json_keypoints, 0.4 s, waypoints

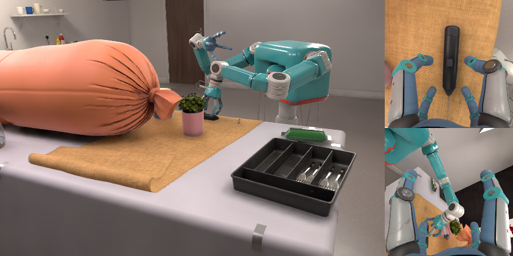R 390 -85 323, -28 96 -7, 92 29 25, 126, tips 0 -73 123, 72 0 123, 0 72 123, -72 0 123. L 553 137 45, 25 -7 -97, -3 -100 6, 73, tips 0 43 123, 43 0 123, 0 -43 123, -43 0 123. Camera 1124 1551 516, -30 -89 -34, -94 33 -3
{"right": {"points": [423.6, -199.7, 331.5, 322.4, -106.0, 304.9, 457.4, -63.7, 341.5], "thumb": [0.0, -72.5, 123.2], "index": [72.4, 0.0, 123.3], "middle": [0.0, 72.4, 123.3], "ring": [-72.4, 0.0, 123.3]}, "left": {"points": [523.7, 145.4, 160.9, 551.6, 90.9, 47.8, 554.9, 183.5, 42.1], "thumb": [0.0, 42.8, 123.2], "index": [42.8, 0.0, 123.0], "middle": [0.0, -43.4, 123.1], "ring": [-43.2, 0.0, 123.3]}}

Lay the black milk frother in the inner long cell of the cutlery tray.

{"right": {"points": [423.9, -199.7, 331.4, 322.7, -106.0, 304.7, 457.7, -63.7, 341.4]}, "left": {"points": [531.3, 139.3, 134.6, 557.3, 92.6, 20.4, 563.1, 169.5, 16.4], "thumb": [0.0, 34.2, 123.3], "index": [34.6, 0.0, 123.0], "middle": [0.0, -35.2, 123.1], "ring": [-34.9, 0.0, 123.4]}}
